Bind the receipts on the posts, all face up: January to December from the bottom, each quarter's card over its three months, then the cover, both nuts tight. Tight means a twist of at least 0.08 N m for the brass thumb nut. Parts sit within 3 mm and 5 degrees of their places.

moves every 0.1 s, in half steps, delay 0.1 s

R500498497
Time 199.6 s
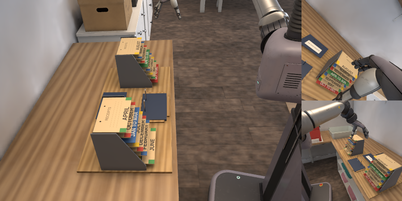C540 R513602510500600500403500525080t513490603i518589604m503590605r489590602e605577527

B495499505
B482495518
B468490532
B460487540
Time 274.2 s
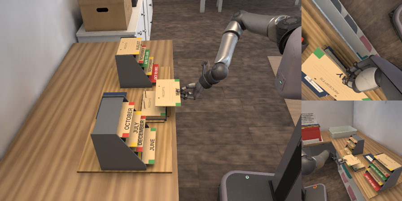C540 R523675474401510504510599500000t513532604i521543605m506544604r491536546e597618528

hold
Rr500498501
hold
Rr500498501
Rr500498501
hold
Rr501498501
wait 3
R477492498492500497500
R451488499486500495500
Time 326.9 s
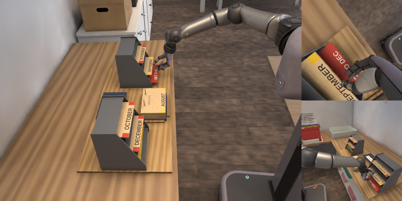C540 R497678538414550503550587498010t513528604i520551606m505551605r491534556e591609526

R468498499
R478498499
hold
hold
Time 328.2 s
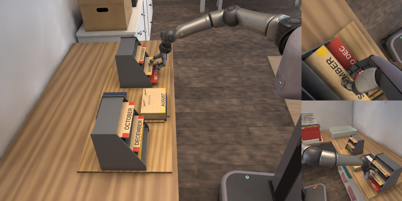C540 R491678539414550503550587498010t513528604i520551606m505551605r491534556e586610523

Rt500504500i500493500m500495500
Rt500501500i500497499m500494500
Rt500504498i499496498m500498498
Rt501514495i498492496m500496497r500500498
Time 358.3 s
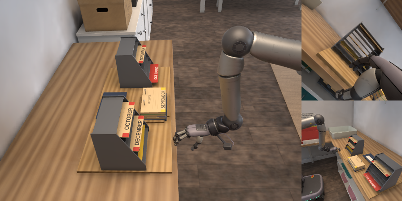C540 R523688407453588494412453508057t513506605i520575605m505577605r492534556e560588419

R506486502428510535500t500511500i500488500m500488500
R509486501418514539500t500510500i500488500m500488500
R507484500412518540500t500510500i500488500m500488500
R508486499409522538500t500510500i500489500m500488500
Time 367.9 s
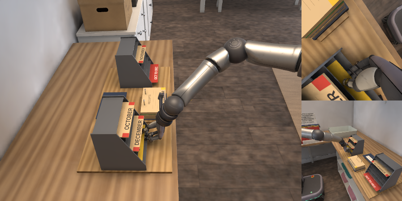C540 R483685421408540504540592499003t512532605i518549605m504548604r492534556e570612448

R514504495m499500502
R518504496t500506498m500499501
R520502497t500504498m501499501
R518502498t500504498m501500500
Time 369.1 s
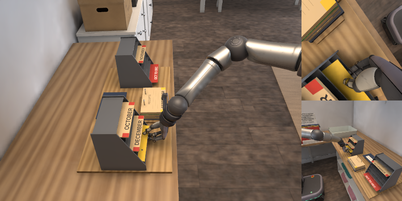C540 R486685420408540504540592499003t512533604i518549605m503548605r492534556e572611450

Rt501498500i502495500m502496500
R503502500
R503500500i502495500m502495500
R504498501t501505499i500499499m500500499
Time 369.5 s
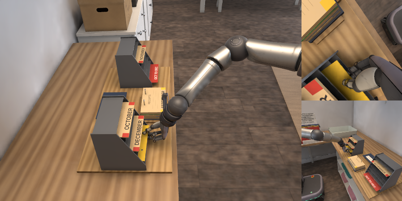C540 R486685420408540504540592499002t512531605i519546606m505545605r492534556e572611450

R506496499t501511497i499498498m500499498r500500499
R511496498t502515495i499497498m499497497r500500497
R517496497t502514495i499495498m500495497
R521498498t502514495i499494498m500494497r500500498
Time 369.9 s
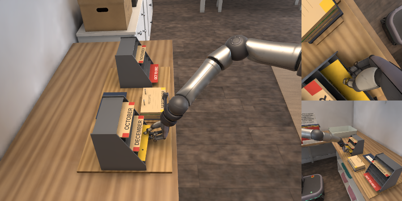C540 R487685420408540504540592499000t512534604i520544605m505544604r492534554e572610451

R522498496r500500498
R520498497r500500498
R517498497r500500498
Rt501513495r500500498
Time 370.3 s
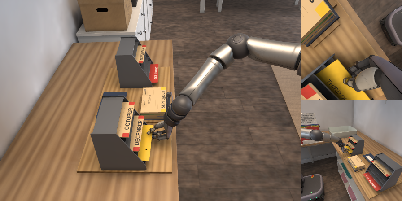C540 R490685420408540504540592499000t512534604i520544605m506544604r492534551e574610453

hold
Rr500501498
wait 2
Rt501508497i499496498m499496498r500500499
Rt500502500i500499500m500499500r500499500
Rt500499500i500501500m500501500r500500501
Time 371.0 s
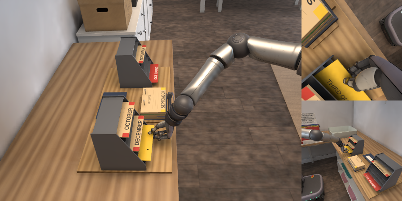C540 R491685421408540504540592499000t512533605i520545605m506545605r492534548e574610453

Rt500498500i500502500m500503500r500500501
Rt500497500i500504500m500504500
Rt500496500i500505500m500505500r500500501
Rt500496500r500499503
Ri500503500r500499505
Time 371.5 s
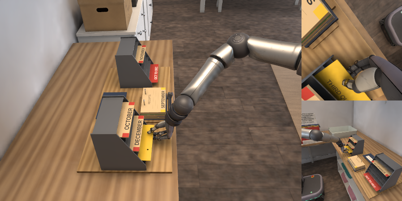C540 R491685420408540504540592499007t512529605i520549605m506550605r492535550e574610453

hold
Rm500501501r500500503
hold
Rr500500501
R507498497
R520498497
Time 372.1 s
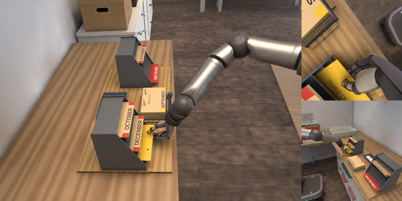C540 R491685420408540504540592499011t512527605i520551605m506552606r492534555e574610453

R538498495
R560498492500502500500
R570498481500508500500
R560498457500520500500e503512502
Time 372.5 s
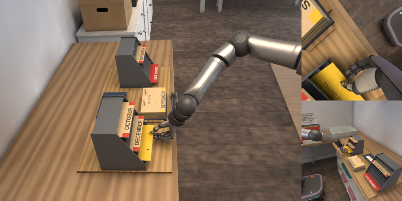C540 R496685420408540504540592499011t512527605i520551605m506552606r492534555e576609456

R541496433500534500500
R518498417500544500500
R501496410500548500500
R492498408500550497500
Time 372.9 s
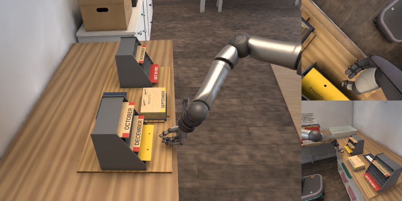C540 R503684414410540514540592494011t512527605i520551605m506552606r492534555e575611454

R488496410500550497500
R487496409498550499500
R484496409500550500500
R483496411500550500500
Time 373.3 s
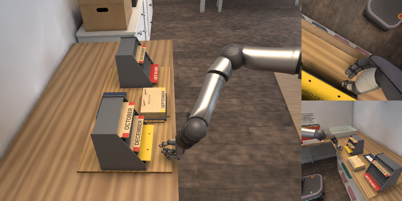C540 R502684400418541540537591482011t512527605i520551605m506552606r492534555e565614439

R480496414498550499500
R478496418498550499500
R477496426498546499500
R474496444500540500500
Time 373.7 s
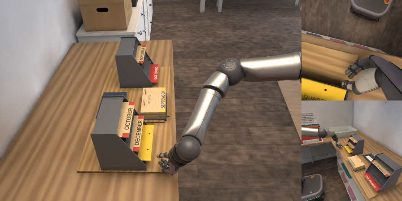C540 R500684388431542559532591473011t512527605i520551605m506552606r492534555e559618421

R472498467500532500500
R472498495500522500500
R476498512
R484498516
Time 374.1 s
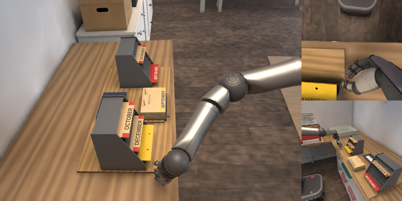C540 R496684380446542573525591466011t512527605i520551605m506552606r492534555e559620405

hold
hold
hold
R495500514499498502500
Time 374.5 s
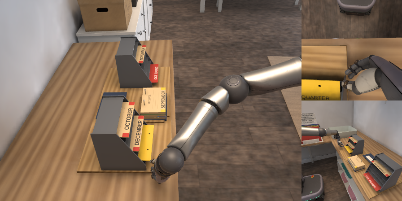C540 R494684382448542574525591466011t512527605i520551605m506552606r492534555e559621404

R487500528
R476500544
R467500553500498500500
R467498550
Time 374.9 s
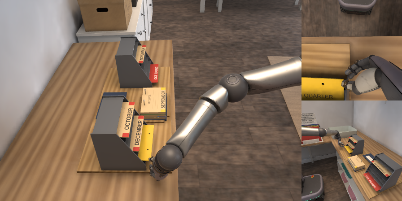C540 R492684386447543573525591465011t512527605i520551605m506552606r492534555e559621407

R471496543
R482490524
R493484510
R500484500
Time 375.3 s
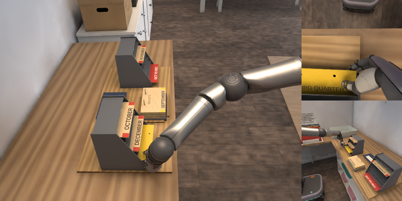C540 R487684392447543573525590465011t512527605i520551605m506552606r492534555e559621408

hold
hold
hold
hold
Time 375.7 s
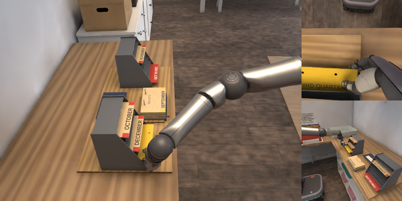C540 R486682393447543573525590466012t512527605i520552605m506552606r492534555e559620408

hold
Rt502511497
Rt502513496
Rt502513496
Rt502510496
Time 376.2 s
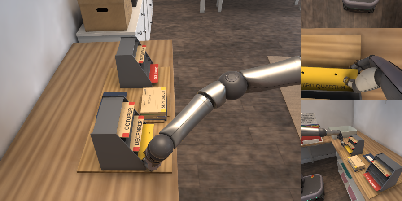C540 R486682393447543573525590466002t514537602i520552605m506552606r492534555e559620408

Rt502509496
Rt502510495
Rt501509496
hold
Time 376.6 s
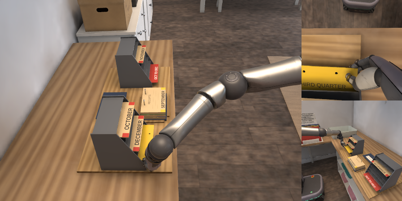C540 R486682393447543573525590466000t515544599i521554605m506553606r492534555e559620408

Rt500506498m499498499
hold
hold
Rt499495502i499494498m500493497
Rt500505498i498489497m499488495r500500498
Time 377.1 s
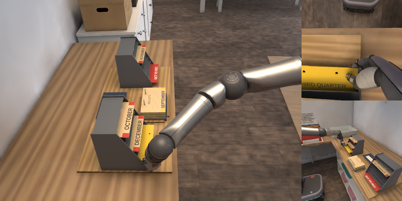C540 R486682393447543573525590466000t515545600i521554606m505554606r492534555e559620408

Rt501514491i497486495m499485493
Rt502517489i498489496m499489494r500500497
Rt502518489m500489495
Rt502517490r500500498
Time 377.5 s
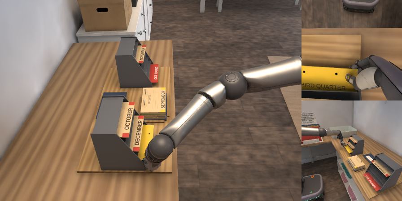C540 R486682393447543573525590466000t514543600i519551605m505550605r492534553e559620408

Rr500500498
Rr500500498
hold
Rr500501498
Rr500498499
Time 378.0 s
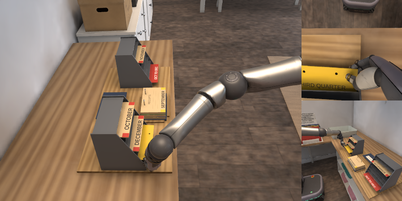C540 R486682393447543573525590466000t514543600i520551605m505551605r492534549e559620408

hold
hold
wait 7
R508496499503500500500
R516496499506500499500
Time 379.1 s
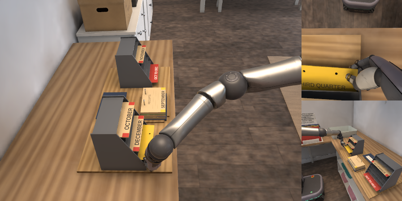C540 R486682393447543573525590466000t514543600i520551605m505551605r492532549e559620408

R536494499510500497500
R553492499512500497500
R578492497511500495500
R598494497508498496500
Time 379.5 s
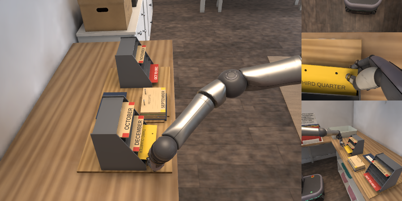C540 R491681393447540575526592469000t514543600i520552605m505550605r492532549e558619411

R610496501504490498500
R613496505503478500500
R596496510501468498500
R577498516501460498500
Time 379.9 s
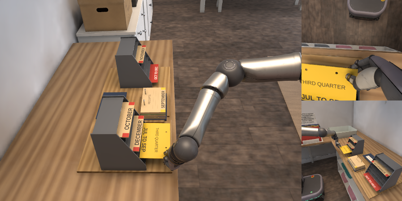C540 R506681393444538573529592474000t514543600i520552605m505550605r492532549e559616422

R560498519500454500500e527486579
R556498521500452500500
R554498524500452500500
R553496526500452500500
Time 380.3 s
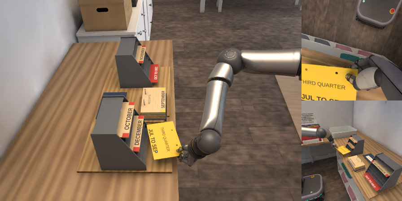C540 R517681395428538558534592481000t514543600i520552605m505550605r492532549e563613435

R549498528500452500500
R546498528500452500500
R541498529501452498500
R537498531501452498500
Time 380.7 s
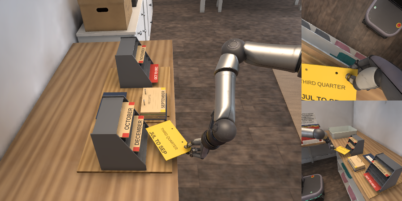C540 R524680399415538537538592491000t514543600i520552605m505550605r492532549e569610446

R531498532501452498500
R527498534500450500500
R520498534500450500500
R515498533500450500500
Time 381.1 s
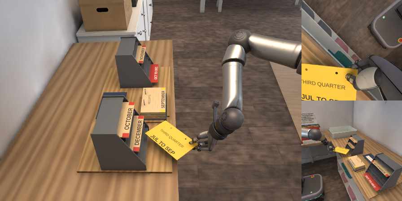C540 R529680404409539514539592502000t514543600i520552605m505550605r492532549e577607457

R510496534500452500500
R504496535500452500500
R499498536500452500500
R493498537500450500500
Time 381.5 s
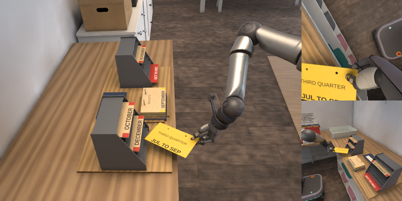C540 R530680408408539492538592511000t514543600i520552605m505550605r492532549e588604466

R489498536499450502500
R486496537500452503500
R487498532500454503500
R489498529502460501500
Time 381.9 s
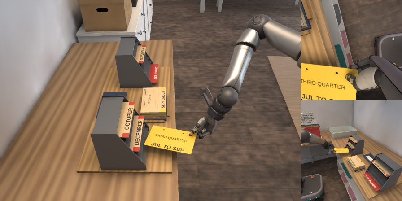C540 R529680414415539465533592521000t514543600i520552605m505550605r492532549e597601471

R491498523500466500500
R493496517500474500500
R495496511
R496498505502492501500
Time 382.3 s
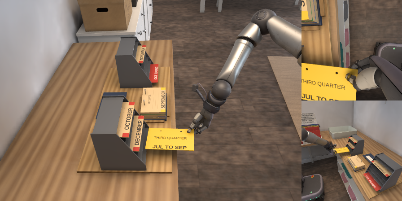C540 R528680418424538448528592527000t514543600i520552605m505550605r492532549e599596471

R499498502
R501498498500498500500
R501498498
hold
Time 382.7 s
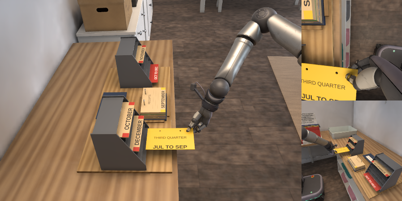C540 R528680419425538446526592529000t514543600i520552605m505550605r492532549e599595471

hold
hold
R498502499503498502500
R496504499506496505500
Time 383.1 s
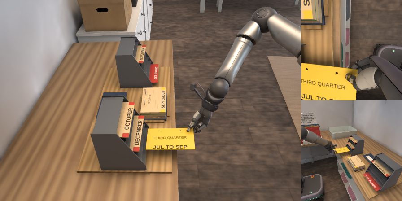C540 R528680419425538445527592528000t514543600i520552605m505550605r492532549e599594471

R487506501506496505500
R476504500
R457500501
R440500501e453490473
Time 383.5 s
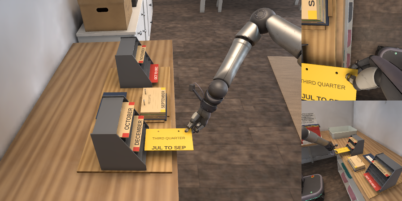C540 R525681419426538445524592531000t514543600i520552605m505550605r492532549e597595470

R420500502
R404500503
R396498504
R396498504
